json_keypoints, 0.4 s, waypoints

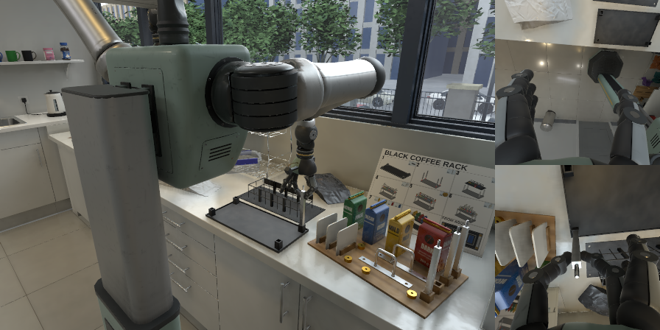R 538 -9 165, 1 2 -100, 0 100 2, 9, tips 0 -16 144, 23 80 145, 0 11 146, -23 80 145. L 308 469 550, 0 0 -100, 0 -100 0, 126, tips 0 76 145, 23 -74 147, 0 -74 147, -23 -74 147. Base. Camera -341 -598 661, 67 66 -34, 70 -71 -2
{"right": {"points": [536.6, -11.6, 285.2, 538.3, -23.7, 164.9, 538.4, 4.9, 165.5], "thumb": [0.0, -15.7, 144.3], "index": [23.0, 80.4, 144.5], "middle": [0.0, 10.5, 146.4], "ring": [-23.0, 80.4, 144.5]}, "left": {"points": [307.7, 469.4, 670.1, 307.6, 396.1, 550.3, 307.4, 542.2, 550.0], "thumb": [0.0, 75.7, 144.9], "index": [23.0, -74.0, 146.6], "middle": [0.0, -74.0, 146.6], "ring": [-23.0, -74.0, 146.5]}, "base": [0.0, 0.0, 0.000]}

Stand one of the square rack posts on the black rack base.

{"right": {"points": [536.9, -11.9, 283.8, 538.4, -24.9, 163.5, 538.5, 6.0, 164.2], "thumb": [0.0, -16.7, 144.3], "index": [23.0, 80.3, 144.6], "middle": [0.0, 11.5, 146.4], "ring": [-23.0, 80.3, 144.6]}, "left": {"points": [307.3, 469.2, 670.2, 307.3, 396.0, 550.3, 307.2, 542.1, 550.2]}, "base": [0.1, -0.1, 0.000]}
